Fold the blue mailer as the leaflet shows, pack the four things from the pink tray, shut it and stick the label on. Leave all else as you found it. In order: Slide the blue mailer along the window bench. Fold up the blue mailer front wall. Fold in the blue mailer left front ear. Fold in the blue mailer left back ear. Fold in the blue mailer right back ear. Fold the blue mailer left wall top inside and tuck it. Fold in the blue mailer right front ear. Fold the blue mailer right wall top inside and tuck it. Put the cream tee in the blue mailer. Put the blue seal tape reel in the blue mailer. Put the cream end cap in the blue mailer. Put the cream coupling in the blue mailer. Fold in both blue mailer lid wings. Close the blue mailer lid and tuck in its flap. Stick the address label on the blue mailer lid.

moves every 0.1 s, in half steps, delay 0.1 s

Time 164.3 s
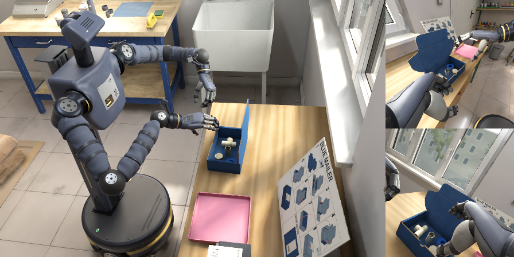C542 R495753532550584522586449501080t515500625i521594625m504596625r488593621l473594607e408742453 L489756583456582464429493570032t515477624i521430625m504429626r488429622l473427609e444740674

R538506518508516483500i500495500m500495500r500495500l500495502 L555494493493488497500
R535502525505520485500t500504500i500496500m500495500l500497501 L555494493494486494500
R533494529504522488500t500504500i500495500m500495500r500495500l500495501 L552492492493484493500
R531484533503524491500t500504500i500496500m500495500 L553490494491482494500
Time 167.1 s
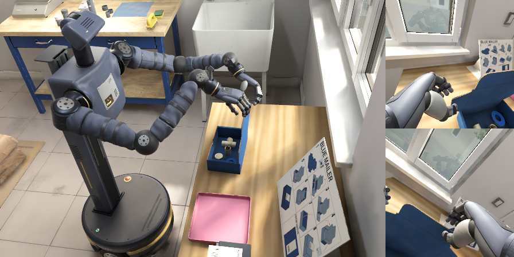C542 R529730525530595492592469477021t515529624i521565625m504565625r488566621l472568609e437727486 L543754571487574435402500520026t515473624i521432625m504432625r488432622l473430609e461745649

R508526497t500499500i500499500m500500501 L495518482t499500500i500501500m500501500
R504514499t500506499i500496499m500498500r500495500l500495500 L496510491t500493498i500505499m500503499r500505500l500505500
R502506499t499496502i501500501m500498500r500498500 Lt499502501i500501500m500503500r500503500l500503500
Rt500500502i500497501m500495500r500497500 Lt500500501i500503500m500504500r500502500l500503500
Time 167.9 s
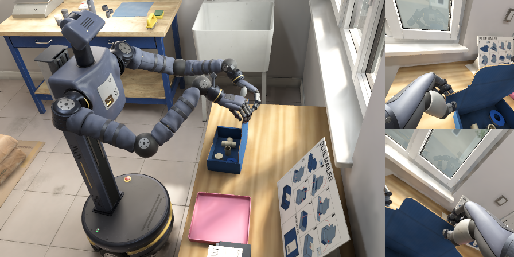C542 R531735525530595492592469477007t516536624i521558625m504559625r488559621l472561609e436729486 L542757567487574435402500520015t515468624i521438625m504437625r488438622l473436609e461746648

Rt499501500i500499500m500499500r500495500l500494500 Lt500498500i500501500m500501500
Rt500509497i499494498m500499499 Lt501490497i500506498m500504499
Rt502519492i499490496m500496498 Lt500501500i500500501m500501500
Rt502516493i500493497m500497498r500497499 Lt501493498i500504499m500503499
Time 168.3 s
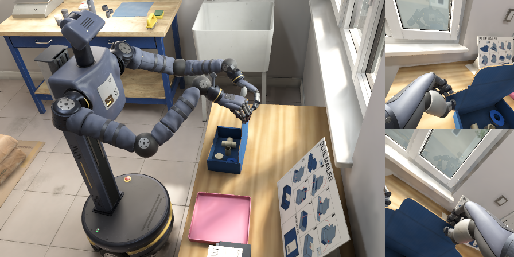C542 R531735525530595492592469477000t516541623i521555624m504556624r488556622l472557609e436729486 L542757567487574435402500520002t516459622i521443624m504442625r488441622l473438609e461746648

Rt502514494i500493497m500497499l501498499 Lt501493498i500504499m500503499r500501500l499503500
Rt502516493i500491496r500496498 Lt501488495i500507497m500504498r500503500
Rt503526487i499485494m501494498r501495498 Lt502482492i499511496m501507498r500505500l500505500
Rt504528485i499485493m501494497 Lt502480490i499513495m501508497
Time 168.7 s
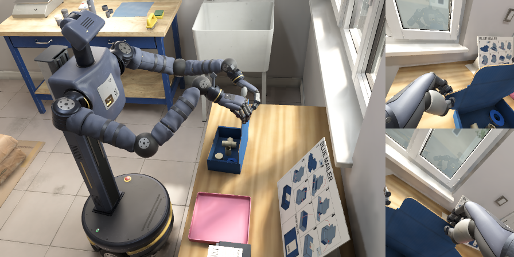C542 R531735525530595492592469477000t516542623i521555624m504555624r487555622l472556609e437728486 L542757567487574435402500520000t516457621i521444624m504443624r488443622l472441609e461746648

Ri498484493m500494497 Lt503478489i499514494r500505498
R498500501501500497500t503528485m500493497 Lt503476488i499515494m500509496r501505498l500502500
R494500502498500489500
R488502503494502480500 Lt503476487i499516493m500510496r500503499l500502500
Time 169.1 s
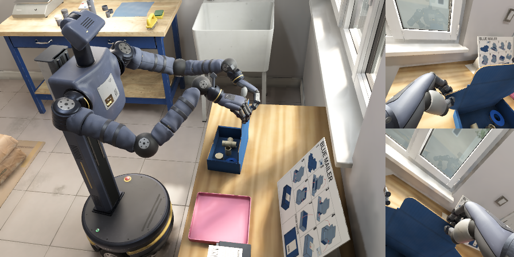C542 R531735525531595492592468477000t516542622i520554624m504555624r488555622l472556609e436730485 L542757567487574435402500520000t516456622i521444624m504444625r488446621l473445609e461746648

R483504504494502473500e481528474 Lt503475487i499517493r500502499
R482506505493500467500
R479508504492500465500
R479510504492500465500
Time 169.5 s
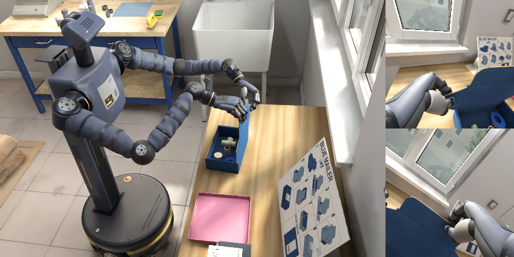C542 R528735525551585487583447480000t516543622i520555625m504555624r488555622l472556609e431737479 L542757567487574434402501520000t515457622i518445624m504444625r487446621l473446609e461746648

R481514503492502465500
R481518503493502464500t504527486i499482491r500495498
R482522502494500466500
R484526501493500467500e472536490
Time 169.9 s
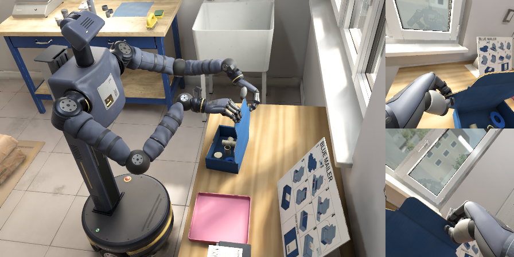C542 R524736527572567482565426484000t515543622i518556625m504555624r488556622l471557609e425745477 L542757567487574434402501520000t515457622i518446624m504444625r487445621l473446609e461746648

R486532500493502467500e472534494
R487536499494502466500t504525487i503481491r501494498e471538500
R491542497494502466500e473538503
R494548494494502466500e476534506
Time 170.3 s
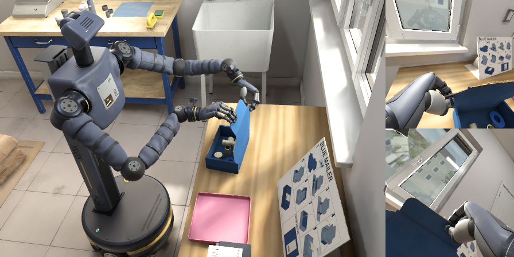C542 R520739528587545478544411490000t515544622i516556624m504556624r487556622l471559609e420752476 L541757567487574434402501520000t515457622i518446624m504444625r487445621l473446609e461746648

R497550495494502466500e480530510
R499548496495502467500
R504550495495500470500
R510550493495500474500t503520491i503485494m500494498r500496498l500499500
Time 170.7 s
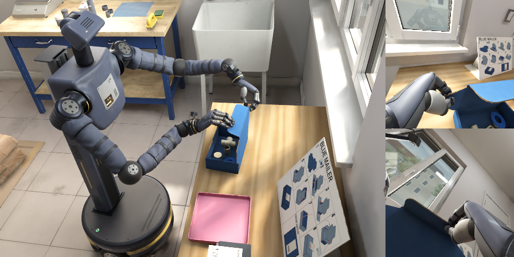C542 R519746528595520476519402495000t515543622i517555624m504555624r488555622l472556609e417757479 L542757567487574434402501520000t515457622i518445625m504445625r488446621l473446609e461746647

R510538493496500483500t501507497i501495498m500498499r500499499l500501500 Lt504474486i502517492m501510495r500501500
R508524495500500493500t500500499i499501500m500501500r500501500
R505512497502502499500t500500499i498503500m500502500r500503500l500503500
Ri499502500
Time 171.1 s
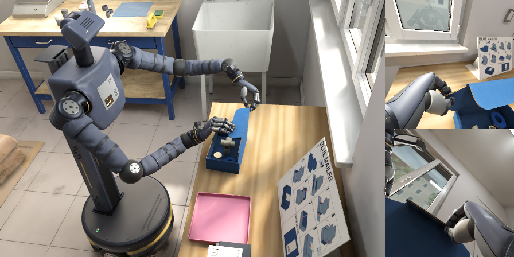C542 R520751528597508476508400498001t515540623i517556624m504557624r487556622l472556609e417759481 L542757567487574434402501520000t515457622i518445625m504445625r487447621l473446609e461746648

hold
Rt500497500i499502500m500502500r500502500l500504500
Rt500497500r501502500
R501502497t500494501i499504500m501504500r501506500l500506500
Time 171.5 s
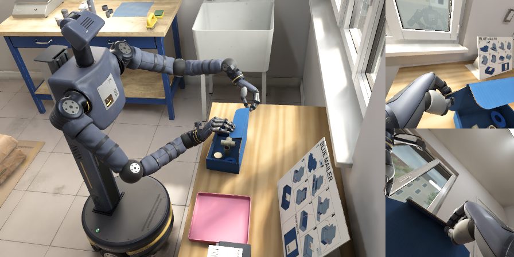C542 R520751528597508476508400498006t515539622i516560624m504560625r487560622l472560609e417759481 L542757567487574434402501520000t515457622i518445625m504445625r487447621l473446609e461746648

R486496500t500493501i502506500m501505500r501506500l500506500
R469492504t500491501i503507500m501506500r500507499l500507500
R461490502502500503500t500492501i504506500m500503500r500504500l500505500
R463490495505498508500i504504501r499502500
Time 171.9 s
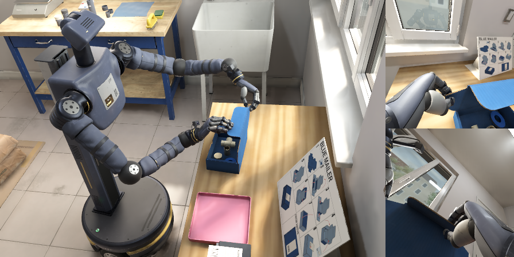C542 R515750529597509476509400498022t515531623i518568625m504568625r488568622l472568609e414760479 L542757567487574435402501520000t515457622i518445624m504445625r487446621l473446609e461746648

R473492477514494517500t500497501i504502501e475496459
R481492460519490526500i501498501e473488444
R488492448524488530500i500497500r500499500e469482437
R492494443526486533500
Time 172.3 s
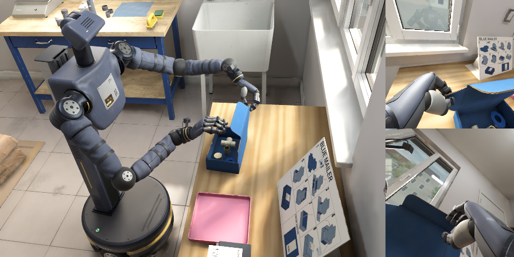C542 R510749523595526483524404487027t515526624i522569626m504568625r487568622l472569609e408758468 L542757567487574434402501520000t515457622i518445624m504445625r487446621l473446609e461746648

R493494445527484535500
R493494445527486535500
R496494443527486535500
R498496442527486535500t500497500i500502500m500503500r500503500l501504500e476442437
